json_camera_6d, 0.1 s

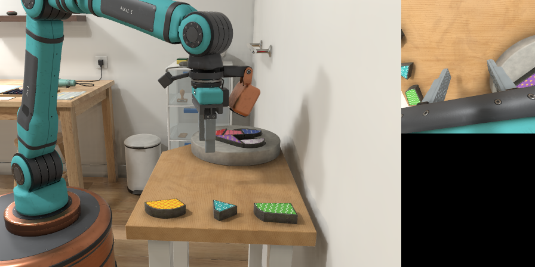R 13 16 773, 1 95 30, -16 -30 94, 67. Camera 329, 0 -96 -30
{"arm": {"position": [0.013, 0.016, 0.773], "rotation": [-0.987, 0.056, -0.148, -0.157, -0.299, 0.941], "gripper": 0.067}}

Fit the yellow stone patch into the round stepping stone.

{"arm": {"position": [-0.019, 0.044, 0.705], "rotation": [-0.946, -0.095, 0.311, 0.325, -0.279, 0.904], "gripper": 0.067}}
